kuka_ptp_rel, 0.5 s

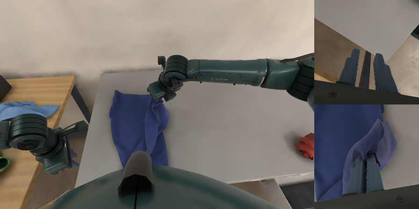R joints 79 30 -94 99 -120 65 -129, 522 -54 369, 39 19 -90, 42 -91 -1, 4. L joints 79 67 -107 133 62 -71 1, 319 244 316, 9 -1 -100, -94 -34 -8, 24. Torso joints 501. Base. Head -6 49. Camera 107 -8 801, 66 -7 -75, -10 -100 0

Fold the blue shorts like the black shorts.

R: PTP_REL {A1 -1.84, A2 -9.34, A3 0.17, A4 -11.53, A5 -6.36, A6 -6.57, A7 0.25}
R: GRIP(5.8)
L: PTP_REL {A1 0.00, A2 0.01, A3 0.00, A4 -0.04, A5 0.02, A6 0.03, A7 -0.05}
